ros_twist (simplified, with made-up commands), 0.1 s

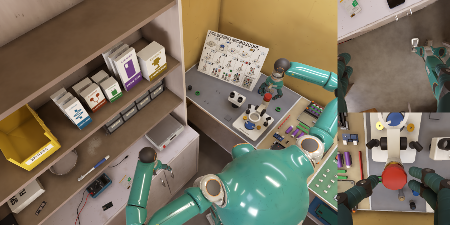R 419 -319 221, 0 2 -100, 86 51 0, 46, tips 0 -32 145, 12 31 147, -12 31 147. L 223 421 204, 0 0 -100, 0 -100 0, 126, tips 0 75 145, 12 -74 147, -12 -74 147. Base. Camera -198 390 1350, 54 -11 -84, -33 -94 -9

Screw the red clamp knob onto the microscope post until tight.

right_twist: {linear: {x: 0.000, y: 0.000, z: 0.000}, angular: {x: 0.00, y: 0.00, z: -0.08}}
right_gripper: {position: 0.039}
right_thumb: {thumb_x: 0.000, thumb_y: 0.052, thumb_z: 0.000}
right_index: {index_x: 0.000, index_y: -0.054, index_z: 0.000}
right_middle: {middle_x: 0.000, middle_y: -0.052, middle_z: 0.000}
left_twist: {linear: {x: 0.000, y: 0.000, z: 0.000}, angular: {x: 0.00, y: 0.00, z: 0.00}}
left_gripper: {position: 0.126}
left_thumb: {thumb_x: 0.000, thumb_y: 0.000, thumb_z: 0.000}
left_index: {index_x: 0.000, index_y: 0.000, index_z: 0.000}
left_middle: {middle_x: 0.000, middle_y: 0.000, middle_z: 0.000}
cmd_vel: {linear: {x: 0.000, y: 0.000}, angular: {z: 0.00}}
